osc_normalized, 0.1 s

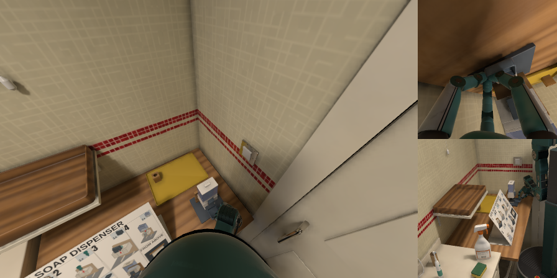R 350 -66 43, 48 28 -83, 34 81 47, 2, tips 0 -9 152, 9 5 153, -7 4 152. Base. Camera 111 -1 818, 70 -1 -71, -2 -100 0

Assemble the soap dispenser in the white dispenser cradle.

[0.008, 0.010, -0.012, -0.006, -0.007, -0.035, 1.00, 0.000, 0.000, 0.000, 0.003, 0.003, 0.007, 0.000, 0.000, 0.000, 0.000, 0.000, 0.000]
